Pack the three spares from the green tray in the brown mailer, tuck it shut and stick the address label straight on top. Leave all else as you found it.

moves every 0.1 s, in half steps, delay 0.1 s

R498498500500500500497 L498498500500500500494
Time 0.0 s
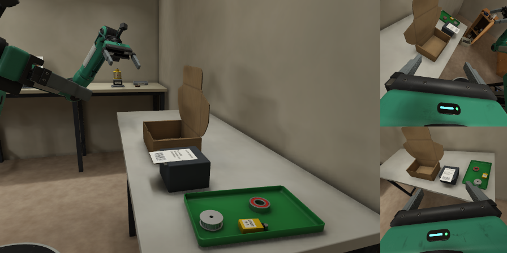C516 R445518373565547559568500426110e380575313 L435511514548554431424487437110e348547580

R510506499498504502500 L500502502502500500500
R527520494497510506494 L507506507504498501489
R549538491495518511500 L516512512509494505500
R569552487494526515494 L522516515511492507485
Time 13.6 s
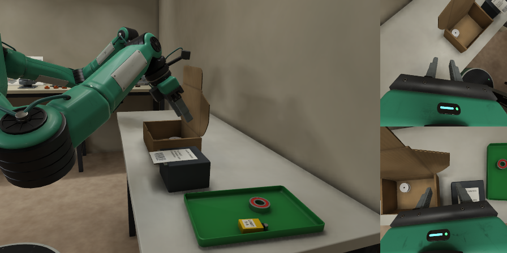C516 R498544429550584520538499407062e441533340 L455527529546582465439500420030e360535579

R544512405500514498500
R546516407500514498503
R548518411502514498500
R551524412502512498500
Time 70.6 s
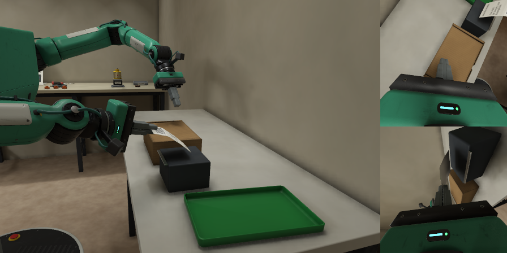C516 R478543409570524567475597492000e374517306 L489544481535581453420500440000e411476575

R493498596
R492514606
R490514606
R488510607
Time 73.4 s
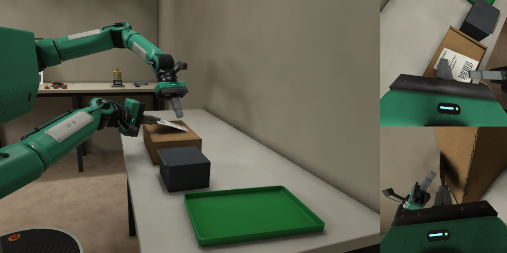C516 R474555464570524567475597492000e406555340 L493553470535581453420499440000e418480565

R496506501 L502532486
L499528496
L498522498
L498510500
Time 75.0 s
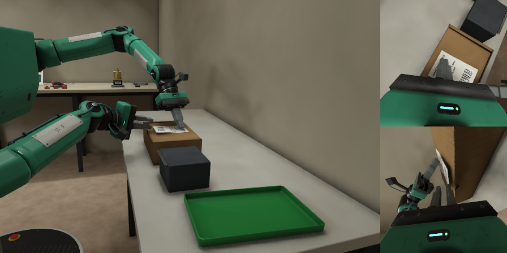C516 R467556462571523567475597492013e402556337 L494561466535580452420500440000e421484561

R506478443500524498509 L479478495
R514478442500526498500e485490482 L460474489e491462495
R513480450500524500500 L452488488e493464493
R511484462500518500500 L462506491e497482492
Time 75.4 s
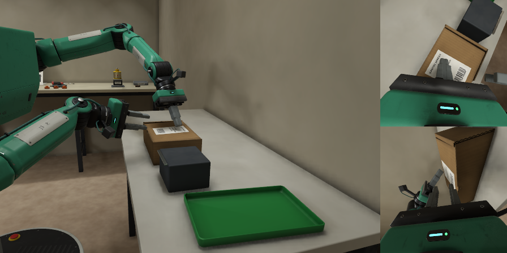C516 R467552450580523555475597496027e398556332 L490558464535581453420500440000e420479561

R507492479500510500500 L479520497e503502494
L490522499e505510495
R498498500500502500503 L496516501e505510495
L496506501e504510497
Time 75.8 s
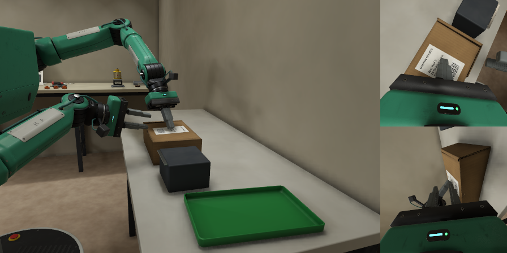C516 R469550445585523548474597499027e397554331 L485561463535581453420500440000e419477559

R498498502 L494496501e502506500
L492484499e498498502
L479476495e494484501
L458478490e492474497
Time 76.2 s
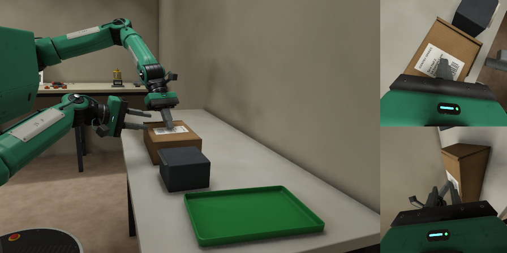C516 R469551445585524547474597499030e397555331 L484560463535581453420500440000e419476559

L454492488e494474489
L464508491e500488488
L479520495e505502489
L490522497e507510491
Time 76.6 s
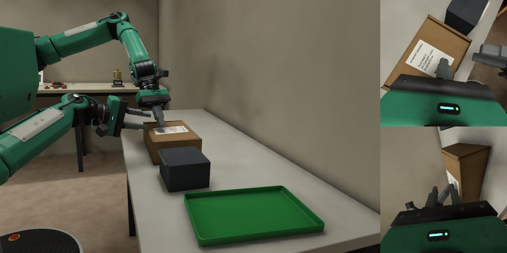C516 R468550445585523547474597499030e397555331 L477559460535581453420500440000e417470558

L496516501e507512493
Le504510499
hold
hold
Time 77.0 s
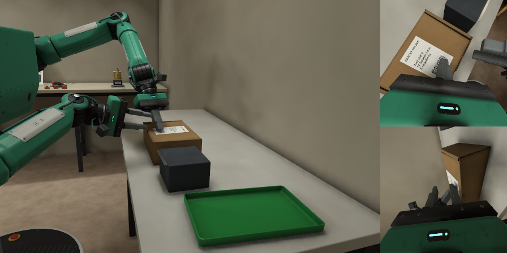C516 R469550445585523547474597499030e397555331 L476562460535581452420500440000e418471557

hold
hold
R502484488500504500506 L497482505502498500500
R507468475500512500515 L495458509502496500514
R509456464500516498500 L485432526500490500500
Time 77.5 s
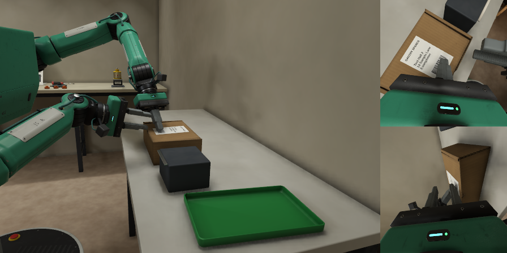C516 R469550444585524546474597499030e397554331 L476561460535581453420500440000e418470557

R511450460498520498509 L470424548500484500524
R512448456498520500500 L459430568500476500500
R512448458500520500505 L455442581500472500518e442462566
R511458464500518500500 L455448583500470500500e444478574
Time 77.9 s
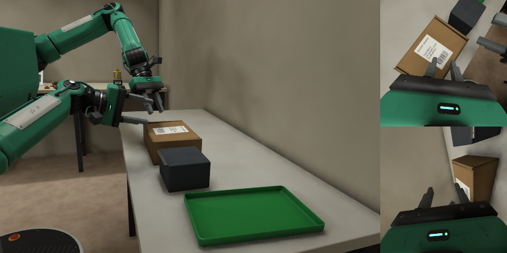C516 R472540435591524535474597502054e399550330 L471547469541581458428500431034e408459565

R509468475500514500500 L458452578500472500509e442476562
R502482486 L466462561500478500500e451476541
R499492494 L475472542500486502500
L487486520502492502500
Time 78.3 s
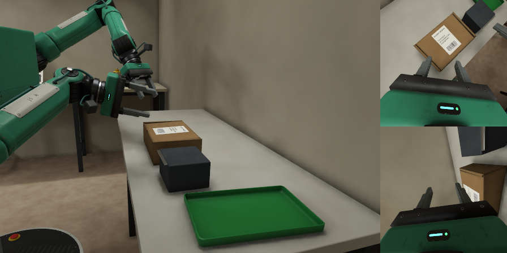C516 R474533429594524526474597505059e400547329 L462537485549580466443500418060e396453578

L495496507
L498500500500500500500
hold
hold
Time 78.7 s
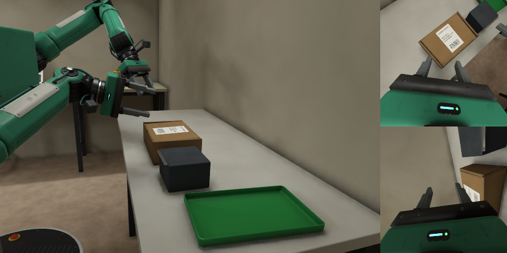C516 R474533429594524526474597505059e400547329 L461535487549581468446500416060e393452580

hold
hold
hold
hold
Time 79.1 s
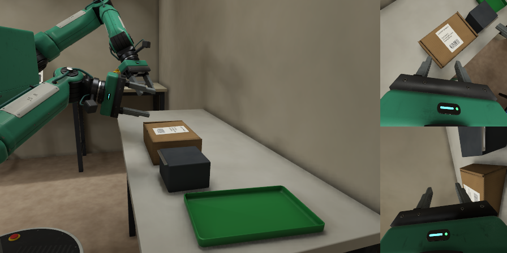C516 R474533429594524526474597505059e400547329 L461535488549581468446500416060e393452580

hold
hold
hold
hold
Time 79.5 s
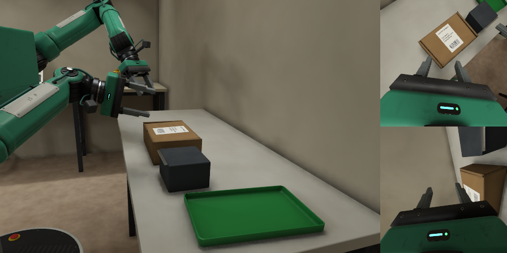C516 R474533429594524526474597505059e400547329 L461535487549581468446500416060e393452580

done
